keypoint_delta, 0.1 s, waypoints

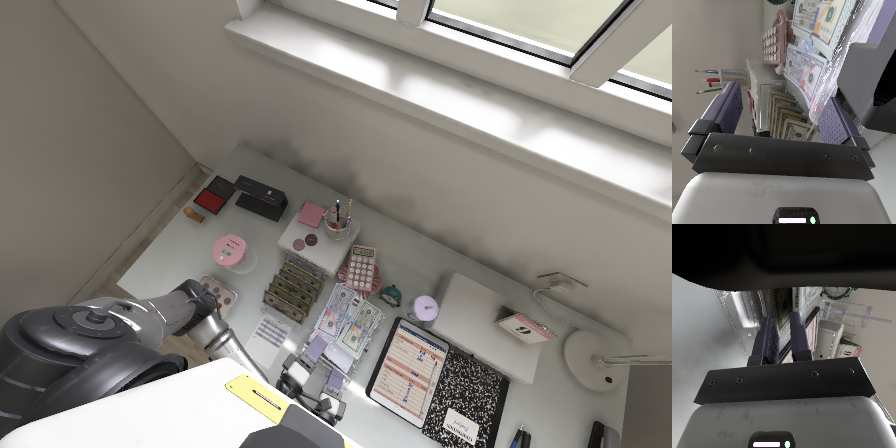R 2 833 -152, 34 53 78, 21 -85 49, 17. L -54 784 -72, 56 35 75, -21 94 -28, 94. Base. Camera 1633, 0 93 36, 100 0 0

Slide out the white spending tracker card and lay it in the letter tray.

R502512499507477516504472509 L499500500 B500500500
